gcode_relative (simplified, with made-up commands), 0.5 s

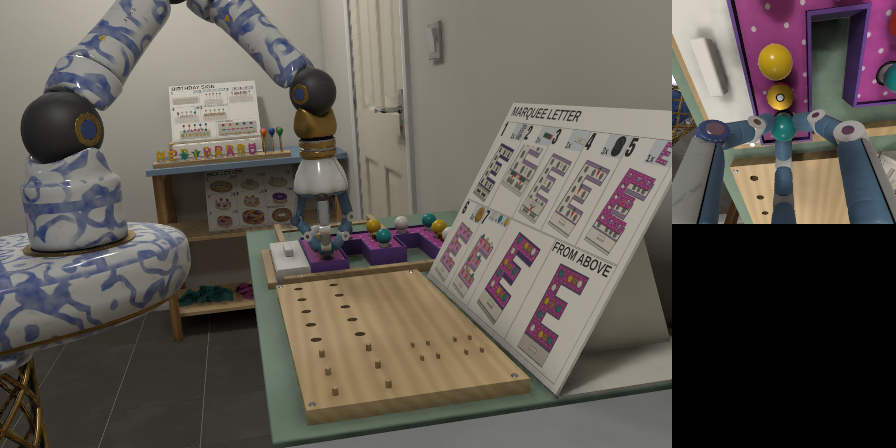R 422 -111 36, 3 3 -100, 50 -86 -1, 18, tips 0 -18 145, 16 9 145, -14 8 145. Base. Camera -128 -1035 304, 51 83 -21, 84 -54 -7

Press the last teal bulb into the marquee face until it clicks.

G91 G1 X-0.2 Y-0.4 Z11.6 A0.0 B0.0 C0.0 S24.2
M100 (thumb) 0.0 -24.5 12.2
M100 (index) 29.8 17.1 20.2
M100 (middle) -29.7 17.0 20.3
